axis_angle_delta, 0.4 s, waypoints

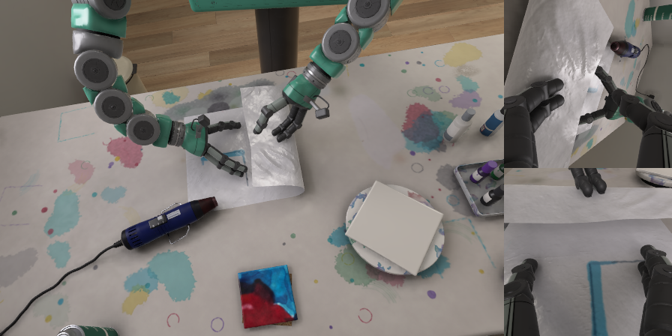R 665 -85 757, -10 84 -53, 98 16 6, 126, tips 0 -75 145, 12 74 147, -12 74 147. L 671 4 834, 43 -63 -64, 36 -53 77, 62, tips 0 40 145, 12 -39 146, -12 -39 146. Camera 1101 48 1439, -48 -12 -87, -6 99 -10

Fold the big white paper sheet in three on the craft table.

right position: 0.1 -0.4 1.2; rotation: -0.26 -0.96 -0.07 0.5; thumb: 0.0 0.1 0.0; index: 0.0 -0.1 -0.1; middle: 0.0 -0.1 0.0
left position: 0.0 0.0 0.0; gripper: 6.2; thumb: 0.0 0.0 0.0; index: 0.0 0.0 0.0; middle: 0.0 -0.1 0.0
